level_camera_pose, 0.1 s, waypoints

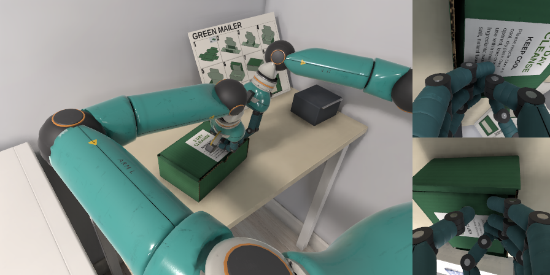R 85 521 659, -42 90 -13, 70 22 -68, 14, tips 0 -16 145, 12 15 147, -12 15 147. L 61 531 617, 4 90 44, -81 -23 55, 0, tips 0 -1 141, 12 7 141, -12 3 143. Base. Camera 617, 1 64 77, 100 -2 0
R521630415458590487570522432014t500500500i500500500m500500500 L515633404504590544419477555000t500500500i500500500m500500500 B500500500

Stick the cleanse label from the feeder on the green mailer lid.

R521632415459590488570523432019t500501500i500508504 L508633406505590543419478555001t500480485i500514491m500518489
